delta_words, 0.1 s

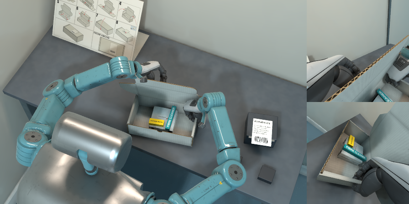R 146 1596 899, 19 98 -4, -76 17 63, 6, tips 10 33 123, 22 49 124, 5 58 125. L 10 1463 987, 42 88 -21, -51 3 -86, 8, tips 16 -40 122, 21 -61 124, 4 -65 124. Base. Camera 2454, -1 85 52, 100 1 0

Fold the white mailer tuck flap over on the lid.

R down 5 near 1 tipnear 1 close 6t508523491i498489494m500491496 L right 5 down 3 away 4 tipaway 0 open 5t499506503i500500501m500503501 B500500500
